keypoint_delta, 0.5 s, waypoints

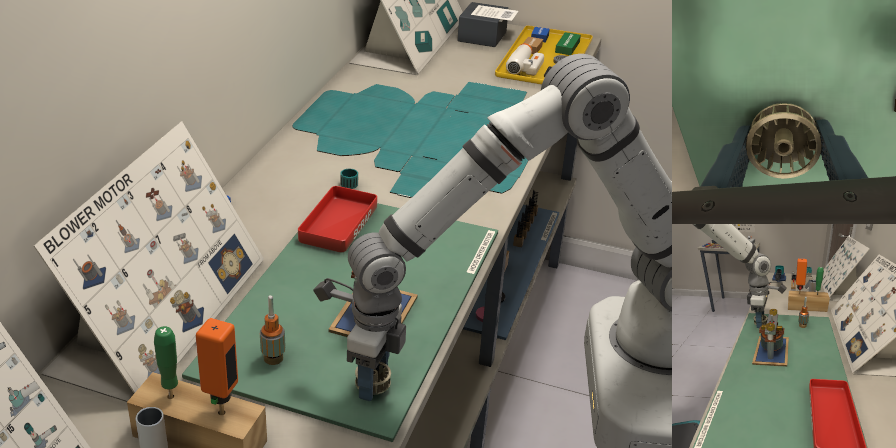R 57 1042 1131, 0 100 0, 40 0 92, 54. Camera 1067, 0 55 83, 100 0 0

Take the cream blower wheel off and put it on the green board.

R500501500494500485506501515
